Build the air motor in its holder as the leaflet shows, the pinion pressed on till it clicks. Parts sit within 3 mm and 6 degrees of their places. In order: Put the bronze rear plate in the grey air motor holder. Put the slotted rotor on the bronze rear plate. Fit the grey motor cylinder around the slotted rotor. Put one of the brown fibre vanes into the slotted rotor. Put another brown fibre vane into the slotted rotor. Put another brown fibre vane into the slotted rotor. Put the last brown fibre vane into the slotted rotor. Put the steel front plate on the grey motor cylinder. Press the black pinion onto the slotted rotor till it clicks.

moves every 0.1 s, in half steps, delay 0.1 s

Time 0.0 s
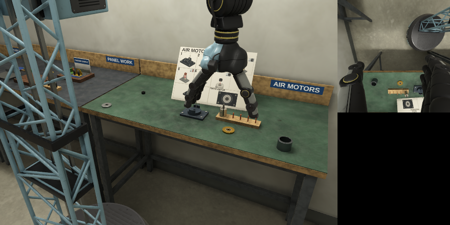C528 R532581418500600501415499553152t500408676i530590678m500590678r470590678e505404451

hold
Ri500503499r500503499
Ri500513494r500513494
Ri500520490r500520490
Ri500528483r500528483
Ri500521485r500521485
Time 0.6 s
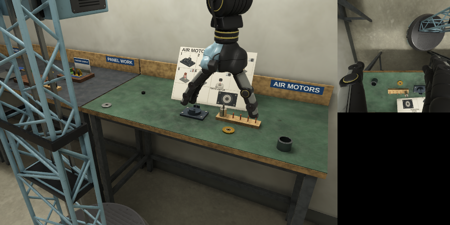C528 R532581418500600501415499553152t500408676i530606671m500590678r470606671e505404451

Ri500511491r500511491
Ri500505496r500505496
hold
Ri500507494r500507494
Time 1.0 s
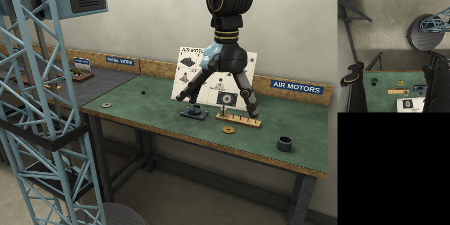C528 R532581418500600501415499553152t500407676i530619662m500590678r470619662e505404451

R502504508500494500500t500504500m500497500
R505510518500484500500t500507500m500493500
R511518530500470500500t500510500m500490500
R515524541500456500500t500510499m500490499
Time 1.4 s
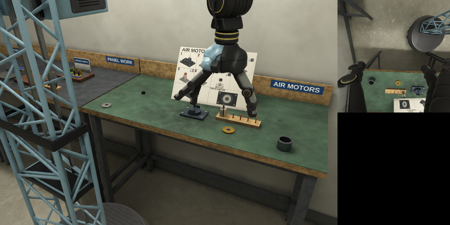C528 R532582420500600501411499545149t500413676i530624657m500584679r470624657e505405451

R516528549500448500500t500510499m500490499
R516530553500442500500t500508500m500490500
R518532555500440500500t500507500m500490500
R518534555500440500500t500506500m500489500
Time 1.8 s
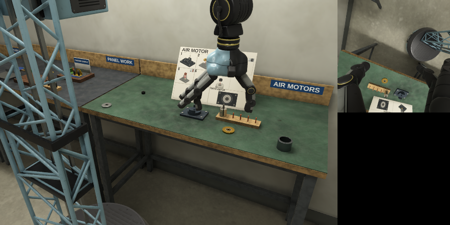C528 R536589431499600500400499506124t500424676i530625657m500571678r470625657e508409453

R518534555500440498500t500507500m500489500
R518534555500440498500t500507500m500489500
R516532555500440500500t500508499m500489500
R518532555500440500500t500508500m500488500
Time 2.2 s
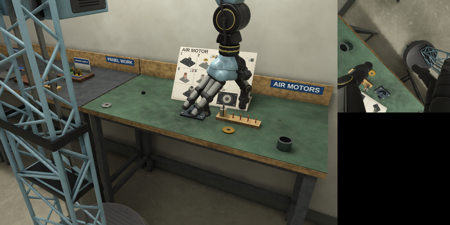C528 R540596443500600500408500461104t500431676i530625657m500558678r470625657e513415456

R518534555500440500500t500509499m500488497
R518534555500440500500t500509500m500488492
R516534555500442500500t500509500
R516534555500442498500t500509500m500495492
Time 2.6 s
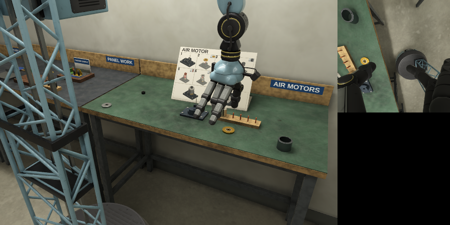C528 R544604455499600500436499424078t500441676i530625657m500542673r470625657e517421462

R518534555500440498500t500509500m500496493e517534519
R518534553500440500500t500510495m500497494
R516536553500440500500t500511490m500498496
R516536555500440500500t500510489
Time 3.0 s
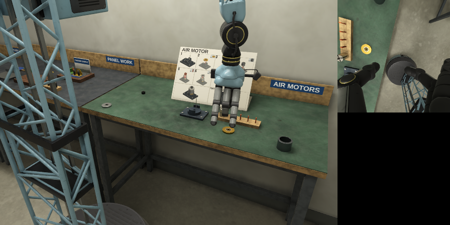C528 R548611466499600499476499403062t500452674i530625657m500537664r470625657e521429467

R516534553500440500500t500505492
R518534553502440498500t500503494
R518536553502440498500t500502499m500498499
R516538553500440500500t500503503i500497502m500492498r500497502
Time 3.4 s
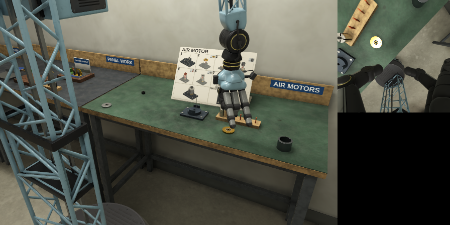C528 R552619478500600500522500403052t500461663i530625657m500536663r470625657e524436474

R516538553500440500500t500499499i500500499m500501500r500500499
R516538551500440500500t500499498i500501499r500501499
R516538549500442498500t500499497
R514540548500442498500
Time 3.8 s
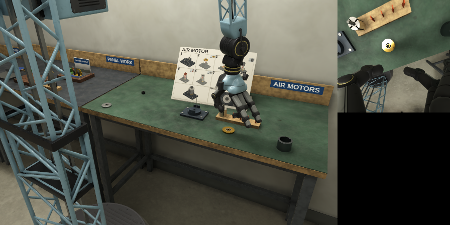C528 R555628489499600500564500423051t500462662i530625657m500536663r470625657e527445480

R515538544500444500500
R513536538500450500500e508540504
R509534530500458500500
R507530524500466498500
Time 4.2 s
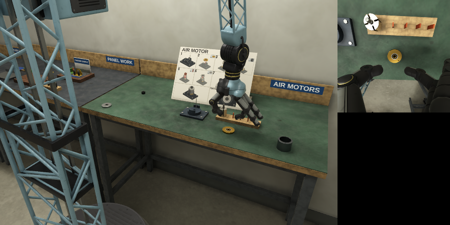C528 R558636498499600499589500455052t500462661i530625657m500537663r470625657e529455483

R503526516500478498500
R502522508500488500500
R500516502
hold
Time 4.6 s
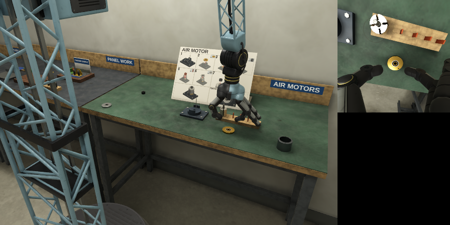C528 R559642501500600499595500469052t500462661i530625657m500537663r470625657e530461484

R500500500
hold
hold
R502516490502498500500
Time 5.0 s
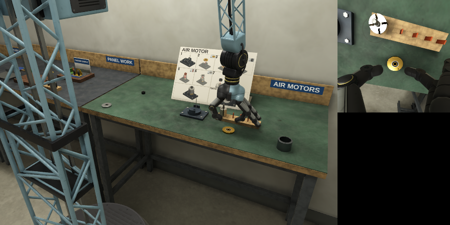C528 R559642501500600499595500468052t500462661i530625657m500537663r470625657e530462484

R505532484
R502540486
R502538496
R498532500
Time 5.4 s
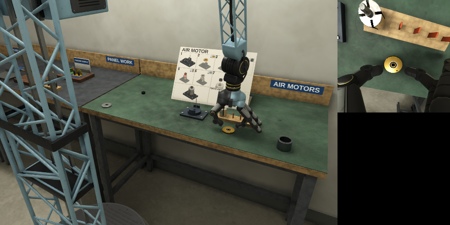C528 R560649499499600500595501469052t500462661i530625657m500537663r470625657e531468481

R500522500
hold
R500502500
hold
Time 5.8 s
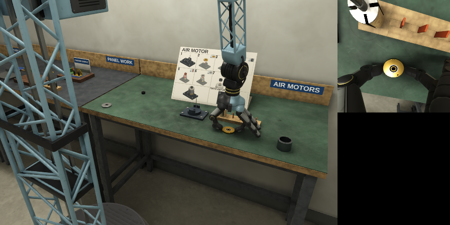C528 R560653499499600500595501469052t500462661i530625657m500537663r470625657e531473482

R500500500
Rt500502497m500498497
Rt500505497m500495497
Rm500495498
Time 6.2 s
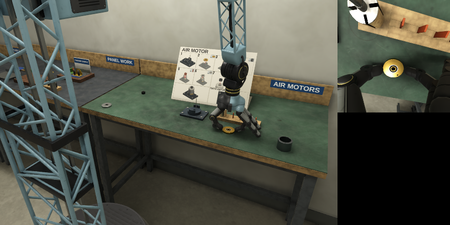C528 R560653499500600500595500469050t500463660i530625657m500535661r470625657e531473482

Rm500495500
Rt500497501m500495500
Rt500501501i500499501m500494498r500499501
Rt500511498i500495505m500482492r500495505
Rt500520493i500493506m500472485r500493506
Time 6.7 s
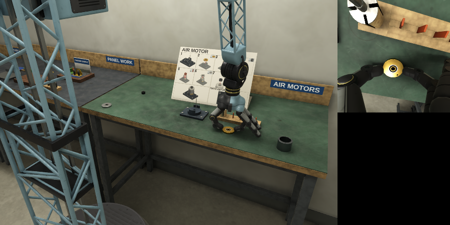C528 R560653499500600500595500469044t500463659i530625657m500531661r470625657e531473482

Rt500522491i500492507m500469482r500492507
Rt500522489i500491507m500468482r500491507
Rt500522488i500493505r500493505
Ri500494504r500494504
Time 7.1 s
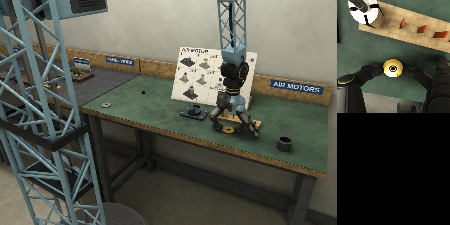C528 R560652499499600500595501469044t500464660i530615665m500531660r470615665e531473481

Ri500495503r500495503
R498498500i500494504r500494504
R498486502i500493504r500493504
R496468506500500500500
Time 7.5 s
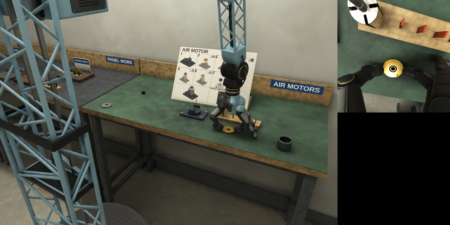C528 R560652499500600500595500469044t500464660i530609669m500531660r470610669e531472482

R485446518i500496502r500496502
R473434531500496500500i500496502r500495502
R467442539500474500500i500495502r500495503
R467456539500450502500r500495502
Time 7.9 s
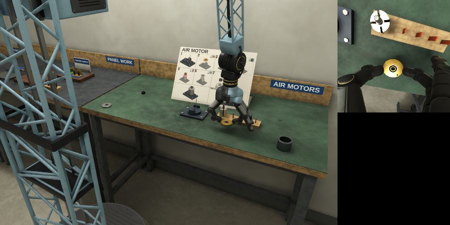C528 R558644501500600501595500470044t500464660i530603673m500531660r470603673e530462487

R471466535500438502500i500496502r500495502
R473472533500434500500i500496502r500497501e494472506
R471476535500434502500r500497501e496480502
R471476535500434502500e494478508
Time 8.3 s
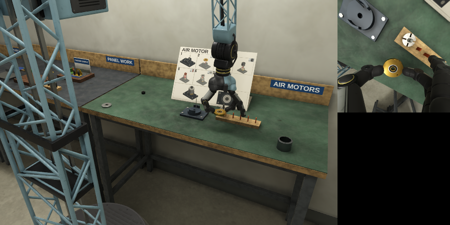C528 R550634510500600501599500513044t500464660i530597675m500531660r470596676e528453491

R471478535500434500500e494480510
R467480535500436500500e494480510
R469478535500436502500e496486506
R469482537498436502500e496488508
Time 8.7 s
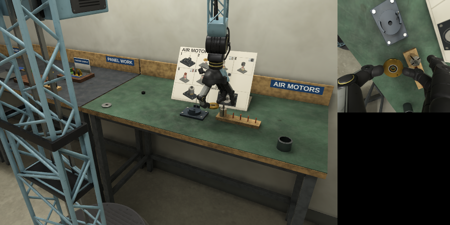C528 R545630517500600501584500554044t500464660i530595676m500531660r470594676e526449494

R469484537500436502500e496490510
R467486539500436502500e496490510
R469486537500434500500e496492512
R469488537500434500500e496494512
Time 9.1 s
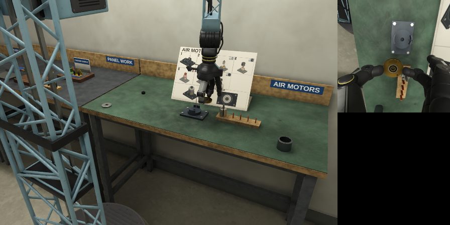C528 R537626526499600500542501591044t500464660i530595676m500531660r470594676e525446497

R467492537500436500500e495496516
R467494539500438500500e498504514
R469498537500442502500e497504518
R473504531498448502500e497508520
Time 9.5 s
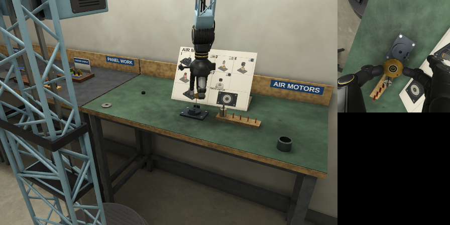C528 R530624534499600499494501600044t500464660i530595676m500531660r470594676e524445500

R479508525500456500500e499514516
R483512519500464500500
R490518510500478500500
R494520504500490500500
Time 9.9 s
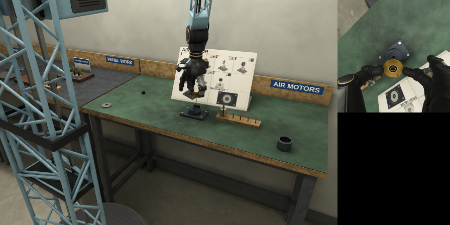C528 R525626539499600498460501592044t500464660i530595676m500531660r470594676e524447504

R498512500
hold
Rt500522487m500468483
hold
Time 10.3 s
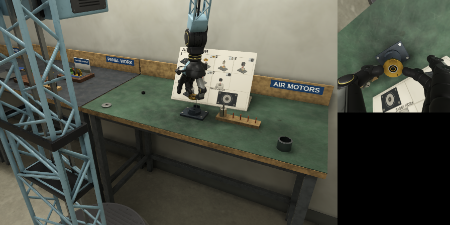C528 R524629540499600498456501590044t500464660i530595676m500531660r470594676e524450506

hold
R500500500500498500500
hold
hold
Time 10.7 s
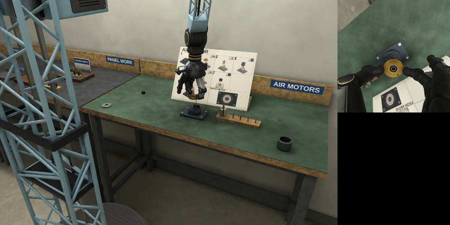C528 R524629540499600498455501589044t500465659i530595676m500532661r470594676e524450506

hold
R500500498t500520490m500466480
R502502496502500502500
R504506496504502502500
R506508494504502502500
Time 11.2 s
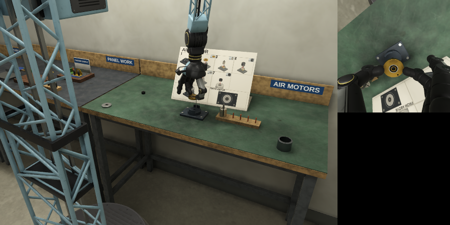C528 R525630540498600499455500589044t500465659i530595676m500532661r470594676e524450505

R502508496
R500508498
R500510500
R500510500
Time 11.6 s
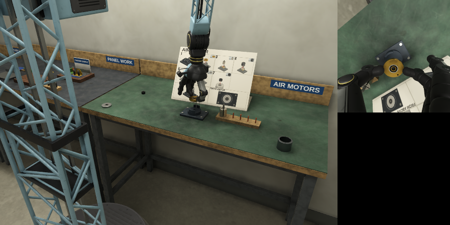C528 R525632539497600500456498590044t500465659i530595676m500532661r470594676e525453502

R500510500500500502500
R500510500
R500510498
R500510500
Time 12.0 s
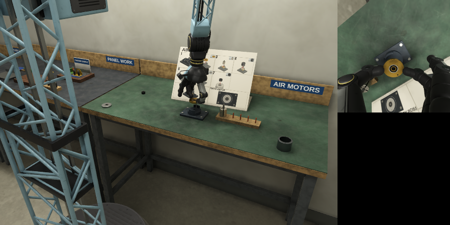C528 R525634539496600500456498590044t500465659i530595676m500532661r470594676e526455502

R500510500
R500510500
R500508498
R500510500
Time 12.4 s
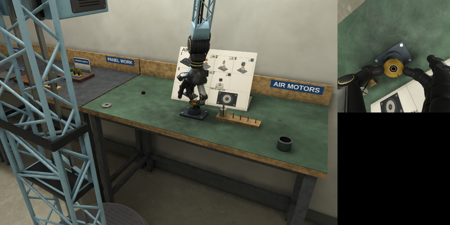C528 R525637539496600500456498590044t500465659i530595676m500532661r470594676e526458503

R500510500
R500510500500500502500
R500510500
R500510498
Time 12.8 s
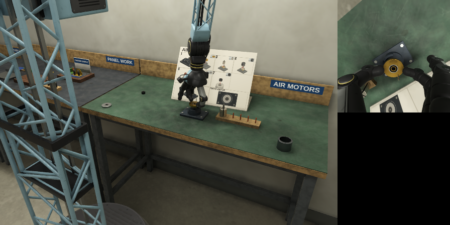C528 R525639539496600500456498590044t500465659i530595676m500532661r470594676e527460502

R500510500
R500510500
R500510500
R500510500
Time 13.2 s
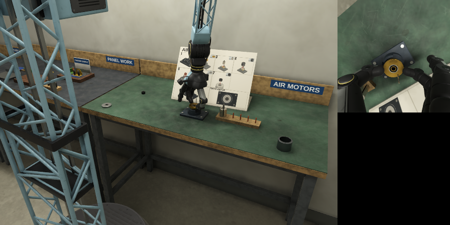C528 R525641539495600500456498590044t500465659i530595676m500532661r470594676e527462503

R500510500
R500510500
R500510500
R500510500
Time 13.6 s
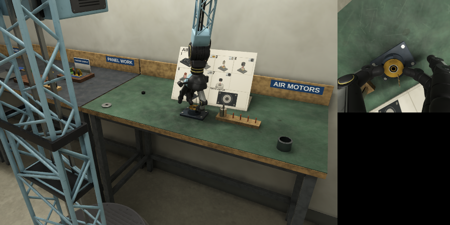C528 R525644539495600500456498590044t500465659i530595676m500532661r470594676e527465503

R500506500500500502500
hold
hold
hold
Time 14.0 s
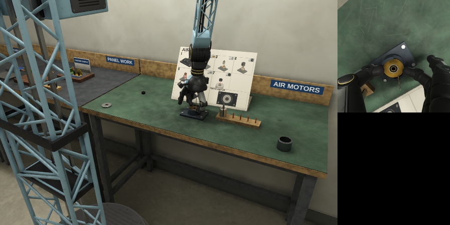C528 R525645539495600500456497590044t500465659i530595676m500532661r470594676e528467502

hold
R500502500t500511495m500481492
R500504498t500501500m500499500
R500502500t500499501m500501500
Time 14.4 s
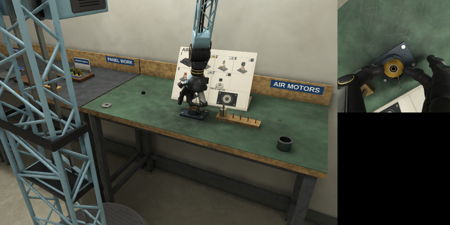C528 R525645539495600500456497590044t500465659i530595676m500532661r470594676e528467502

hold
R500500500t500499502m500502500
R498494500t500499502m500502500
R498480500t500497505m500503500
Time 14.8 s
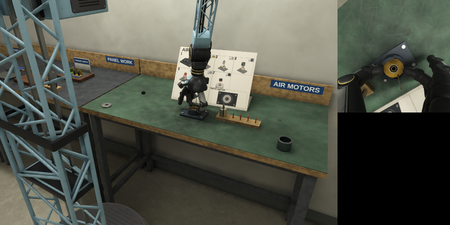C528 R526646539495600500456497590046t500464660i530595676m500533661r470594676e528467502

R502464500t500498503i500511494m500504502r500511494
R514444502500500498500t500499500i500517491r500520489
R528432505i500520488r500520489e497444472
R552432510498500498500t500500497i500516489r500515490e504460446
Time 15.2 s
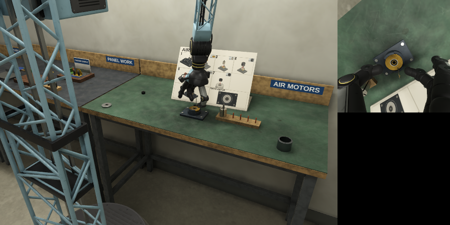C528 R528636539496600501456498590052t500462663i530608670m500537663r470608669e527460501

R574442506498500496500i500512491m500499500r500512491e506476436
R588458491i500509493r500509493
R589474475500500498500
R579490461500500496500i500502498r500502498
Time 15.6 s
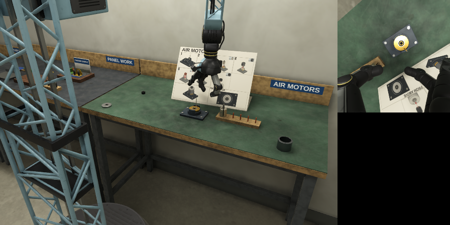C528 R544625539498600500456499590052t500462661i530623658m500537663r470624658e528454489

R564504454
R545520459i500502498e507528460
R531528469500500496500t500500501i500503497r500503497e507532474
R517528483e504524496
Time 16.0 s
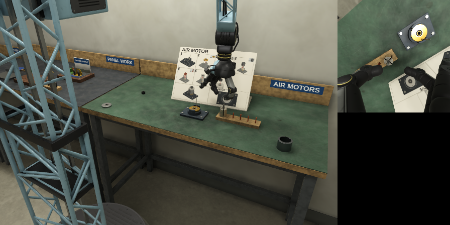C528 R556627530499600500455500590052t500461660i530622660m500536663r470622659e530458478

R504522494e502514506
R500512500i500504496e502510510
hold
hold
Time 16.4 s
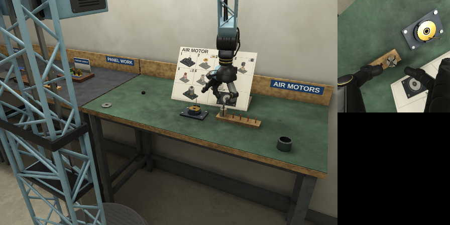C528 R558631529500600500455500589052t500461661i530622659m500536663r470622659e530462477

hold
hold
R502514498t500504497i500503497m500497497r500502498
R506530494t500503499i500502498m500496499
R504542496t500509497i500499500m500487496r500499500
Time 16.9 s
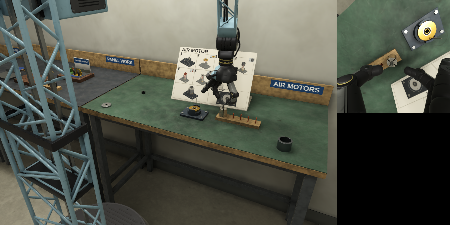C528 R558632529501600500455501589050t500462661i530622659m500536663r470622659e530463477

R502544498t500501498i500503497m500499498r500503497
R500540500t500503498i500503497m500494497r500503497
R500532500500500500500t500498499m500505500
R500524500i500505496r500505496
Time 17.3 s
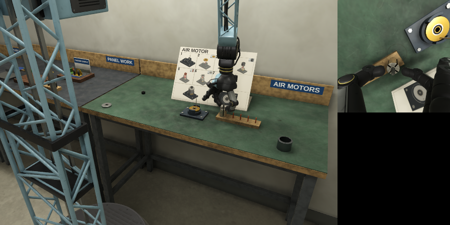C528 R559641528500600500455500590039t500467658i530619662m500529659r470619662e531471479

R500516500
R500508500t500499501
Ri500504496r500504496
hold
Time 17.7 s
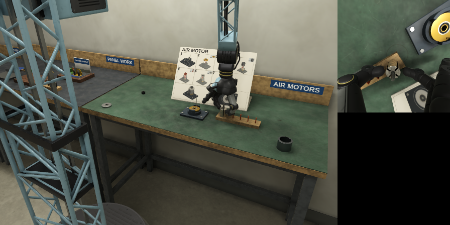C528 R559645528500600500455500590044t500466657i530622659m500532660r470622659e531474479

Ri500503497
Rt500504500i500503497m500499501r500503497
Rt500507500m500495501r500503497
Rm500495500
Rt500505500m500495500
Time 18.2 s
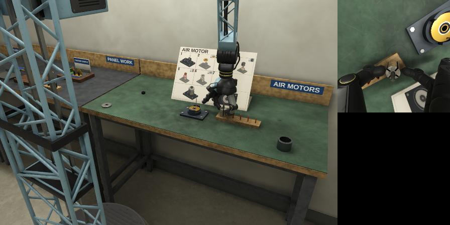C528 R559645528500600500455500590040t500468658i530621660m500531660r470621660e531474479

Rt500498500m500495500
Rm500495500
Rt500499499m500499499
Rt500508496i500502498m500488494r500502498
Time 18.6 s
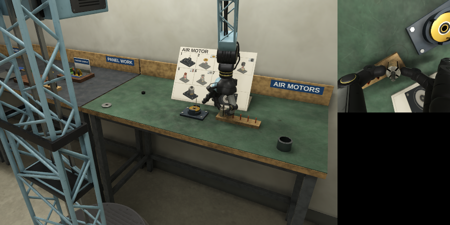C528 R559645528500600500455500590033t500469658i530621660m500525661r470621661e531474479

Rt500516493i500498501m500477487r500499501
Rt500520490i500495504m500470482r500495504
Ri500494505m500472483r500493505
Rt500520491i500495504m500470483r500492506
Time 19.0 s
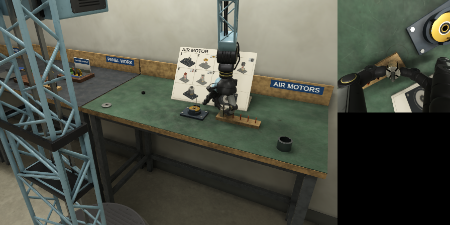C528 R559645528500600500455500590028t500472657i530615665m500523659r470618663e531475479

Ri500496503r500492505
Rm500470482r500492505
Ri500498501
Ri500498501r500493504
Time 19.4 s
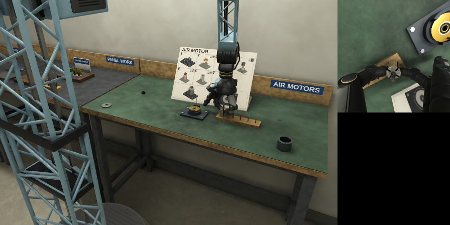C528 R559645528500600500455500590028t500473657i530610669m500524659r470607671e531474479

hold
Ri500496502r500495503
R498496500
Ri500495503r500497501
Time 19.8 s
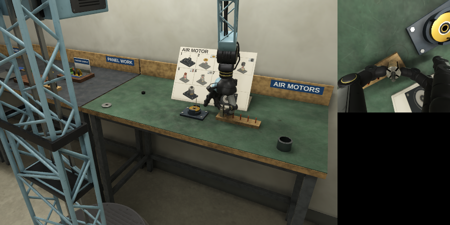C528 R559645528500600500455500590028t500473657i530607671m500524659r470601674e531475479

Ri500495503r500499500
Rr500499500
Ri500498501r500497501
R500490500
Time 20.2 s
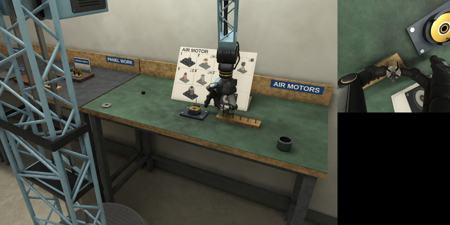C528 R559645528500600500455500590028t500473657i530601674m500524659r470598675e531474480

R500472500e500482488
R494456510500494500500
R485444528500486500500i500499500r500499501
R468444547500480502500
